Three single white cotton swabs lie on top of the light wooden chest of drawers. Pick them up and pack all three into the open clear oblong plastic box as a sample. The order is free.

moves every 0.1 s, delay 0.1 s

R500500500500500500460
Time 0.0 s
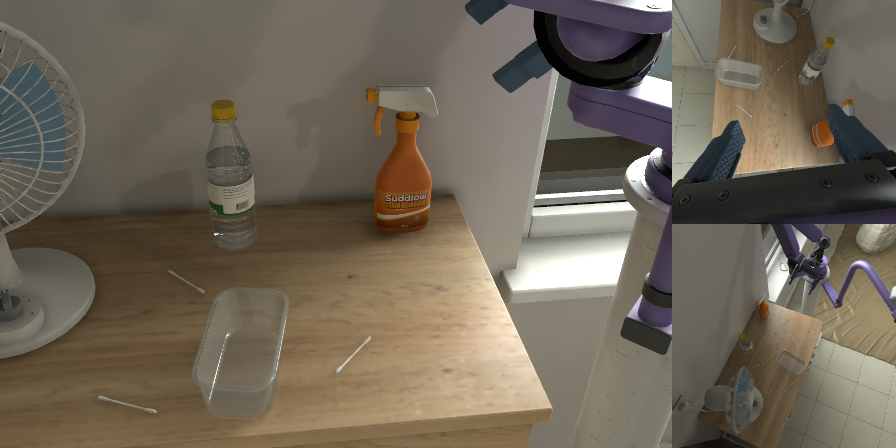C535 R539568421429570512485468593094e584511479

R493505498500501499460
R483513494499502498460
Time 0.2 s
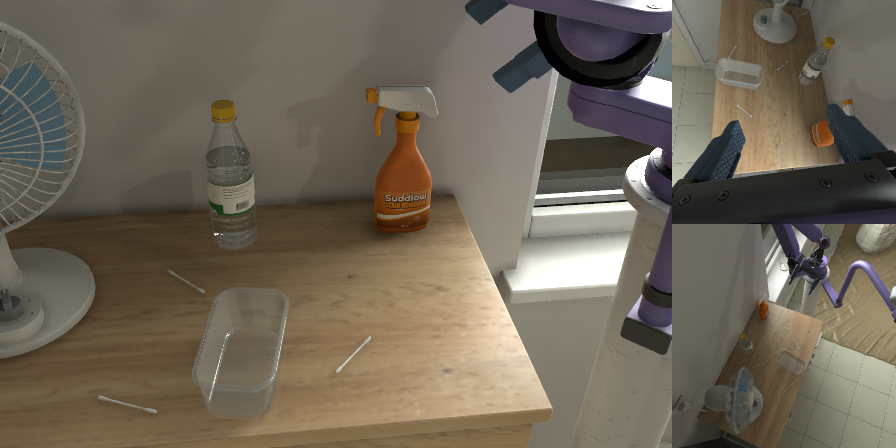C535 R537569420430570513485468594080e585511478

R473521489498504498500e517487466
R465526485497506497475e511482449
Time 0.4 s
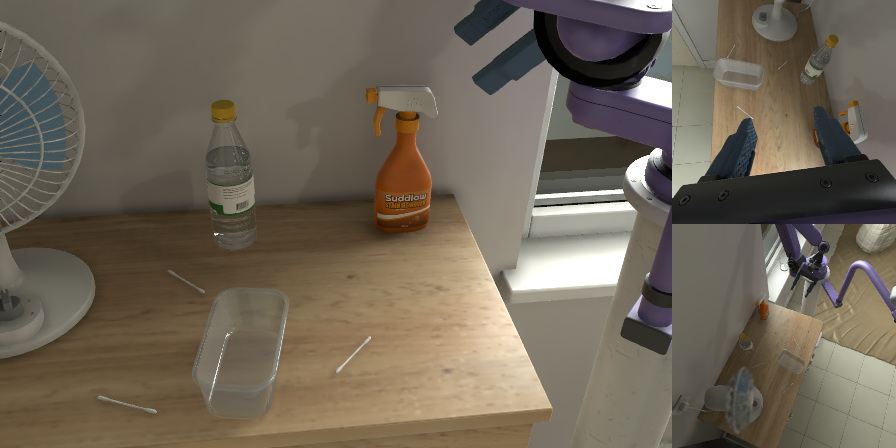C535 R532573418431571514487469594054e588508471

R460530485495508495500
R459531485494509494500
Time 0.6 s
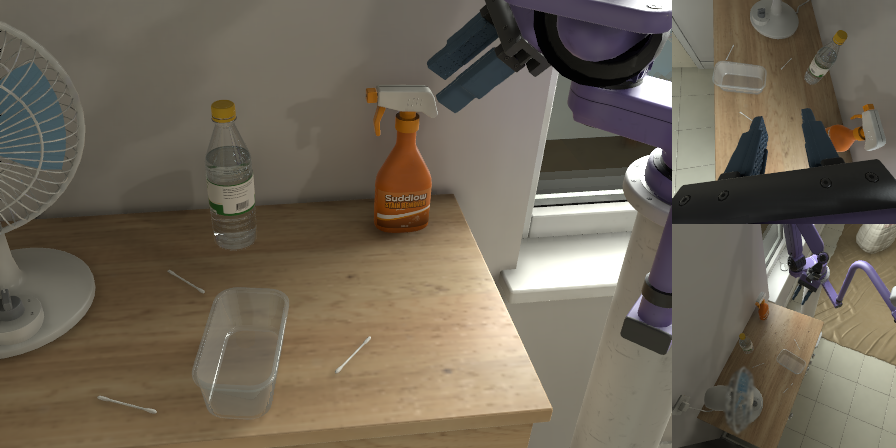C535 R523580415435575516492473596040e588504458

R459531484493510494500
R459531484493511495500
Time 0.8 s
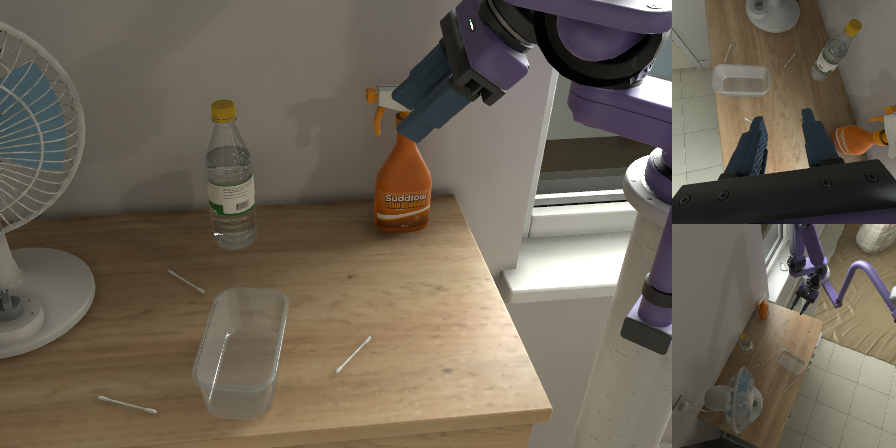C535 R514587412441579517499478597040e581503446

R460531485492511495500
R460531485491512496500
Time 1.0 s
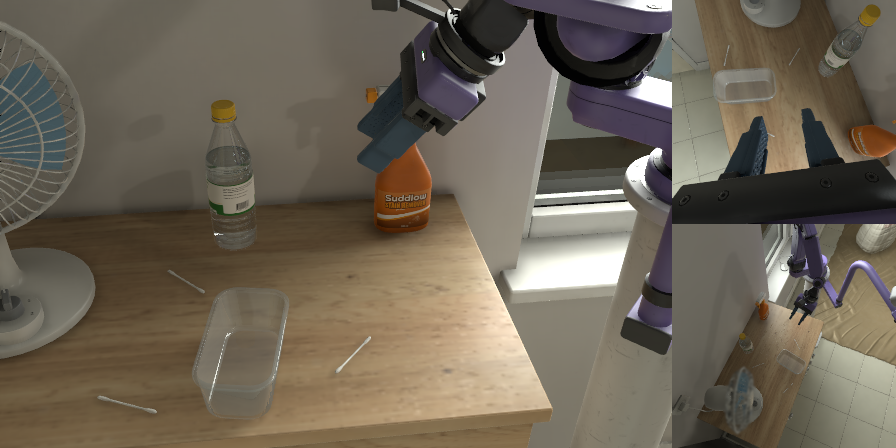C535 R505594409445582518506483598040e572504436

R459531484491512496500
R459531484492511497500
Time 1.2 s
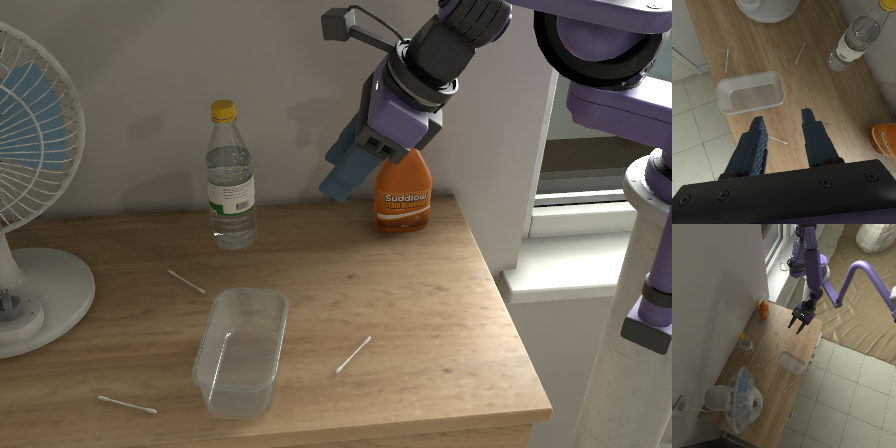C535 R494603404451585517517490598040e562507429

R459531484492510498500
R459531483492509498500
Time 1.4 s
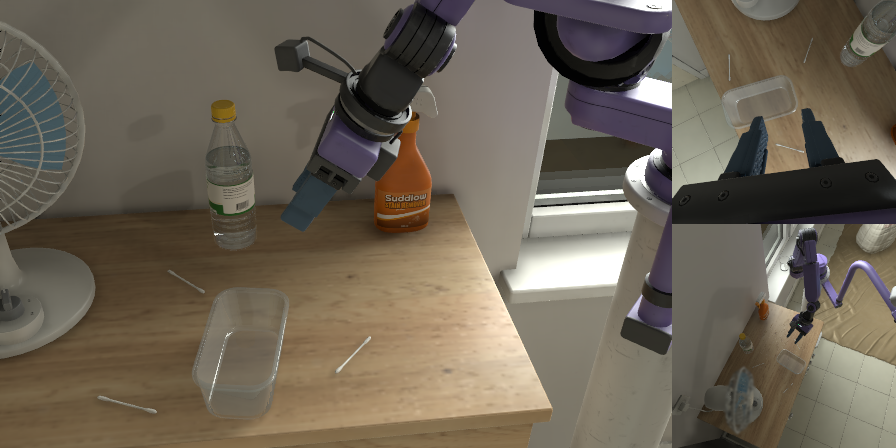C535 R487608402453587516523494597040e553512423

R459531483494507499500
R459531483497504500500
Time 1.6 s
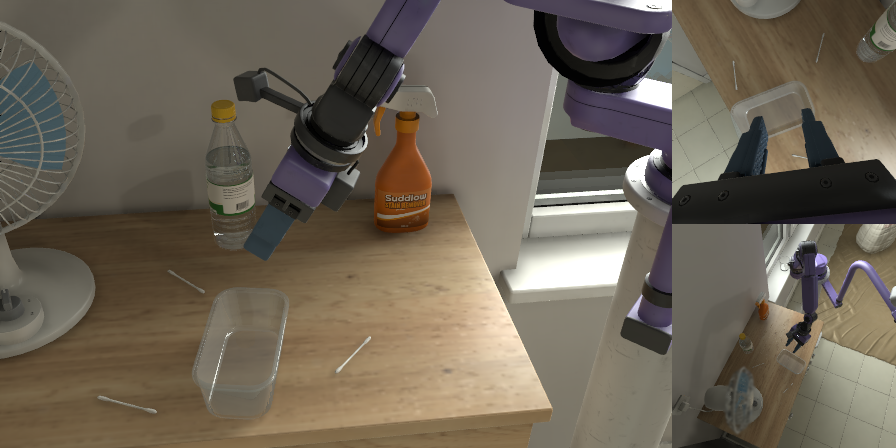C535 R476617398455588515529499596040e543518418

R459531483498502500500
R459531482
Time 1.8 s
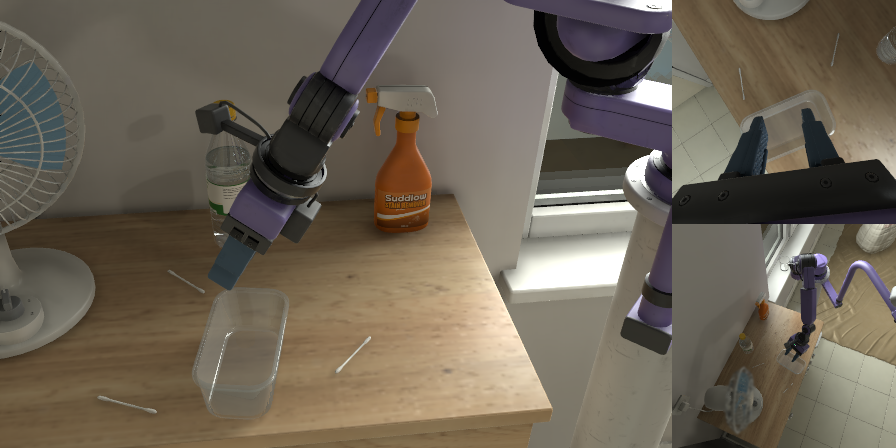C535 R467624394456589514530500595040e535525413

R458531482
R459531482
